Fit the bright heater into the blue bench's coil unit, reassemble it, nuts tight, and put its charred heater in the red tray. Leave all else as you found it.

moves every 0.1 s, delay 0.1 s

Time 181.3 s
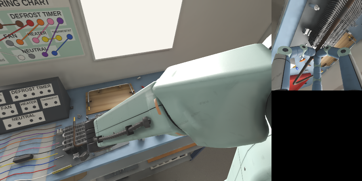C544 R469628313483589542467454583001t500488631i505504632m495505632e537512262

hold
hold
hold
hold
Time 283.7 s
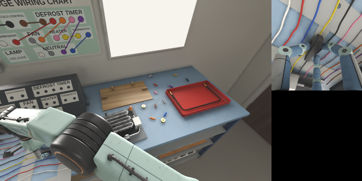C544 R395653310500600500472500596029t500476647i518510647m480511646e473568279

Ri495497500m504498500
Ri495497500m504498500
Ri495497500m504498500
Ri495497500m504498500
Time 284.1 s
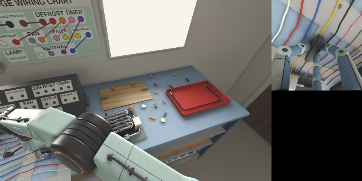C544 R395653310500600500472500596022t500474647i512507647m485509647e473568279

Ri494497499m504497500
Ri500499499m504497500
R500500500i501500499m505497500
Rm505498500
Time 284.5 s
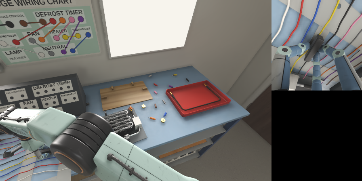C544 R395653310500600500472500596016t500474646i508505647m489506647e473568279

Rm505497500
Rm505497499
Rt500513495i484491490m516490489
Rt500526487i470482475m529483473
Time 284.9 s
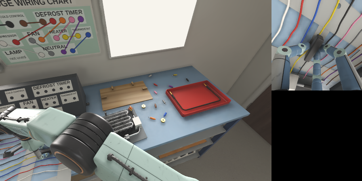C544 R395653310500600500472500596014t500474646i509506646m494504647e473568279

Rt500534479i463479462m535479459
R500497500t500533480
R500495500i465480464m534480462
R500491500
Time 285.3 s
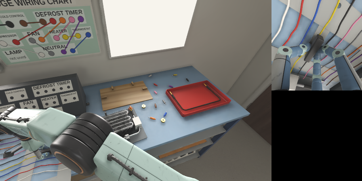C544 R395653310500600500472500596007t500478645i506503644m496503645e473567279

R500488500m534479461
R500483500
R500478500
R501473500
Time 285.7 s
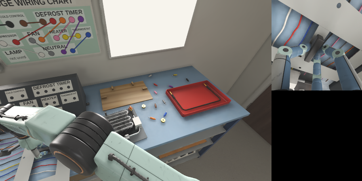C544 R395647310500600500472500596007t500478645i506503644m496503645e474565278

R501469500500499500500
R504471501500496500500
R509476503500492500500
R514482505500487500500
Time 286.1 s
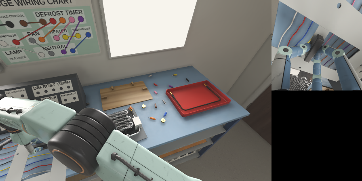C544 R396636310500600500468500595007t500478645i506503644m496503645e477559278

R519487506500483500500
R524493508500482500500
R527496510500482500500
R529498510500482499500
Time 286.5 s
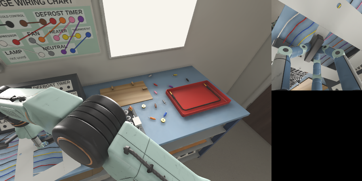C544 R405631313499600500446499584007t500478645i506503644m496503645e485549279

R530499510500482499500
R530499510500482500500
R529499510500482500500
R529499510500482500500
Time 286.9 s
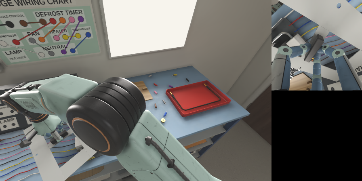C544 R418631317499600500425499566007t500478645i506503644m496503645e494540281

R530499511500482499500
R530498510500482499500
R529499510500482500500
R530499510500482500500
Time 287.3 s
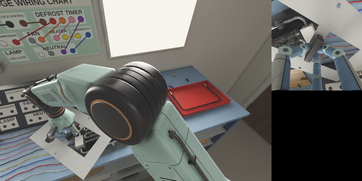C544 R431631321499600500410499543007t500478645i506503644m496503645e502533281

R530499510500482499500
R530499510500482499500
R529499510500482500500
R530499510500482500500
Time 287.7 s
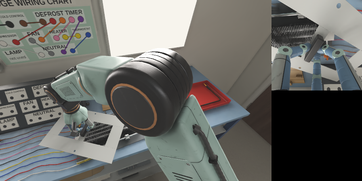C544 R444631325499600500401499517007t500478645i506503644m496503645e510529282

R530499510500481499500
R530499510500481499500
R529499511501482500500
R527500510501483500500
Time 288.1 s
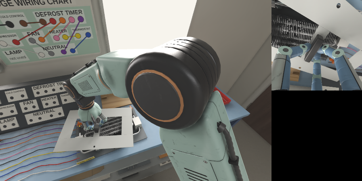C544 R457631329499600500401499489007t500478645i506503644m496503645e517525282

R523502508500484499500
R514507505500487499500
R506511502500490500500
R501508500500494500500
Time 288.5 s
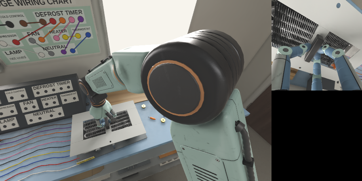C544 R465634332499600500405499468007t500478645i506503644m496503645e519524283

hold
hold
hold
hold
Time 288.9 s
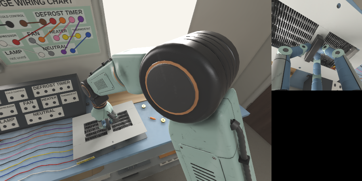C544 R465635332499600500406499465007t500478645i506503644m496503645e519525283

R500501500500501500500
R500503500500501501500
R500503500
R501503501
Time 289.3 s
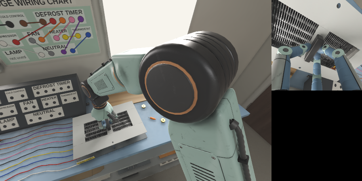C544 R465636332498600500406498465007t500478645i506503644m496503645e519525283

R501504501
R500505500
R500505500
R500505500
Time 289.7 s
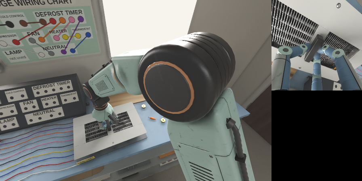C544 R465638332498600500406498465007t500478645i506503644m496503645e518526284

R500504500
R500504500
R500504500
R500503500
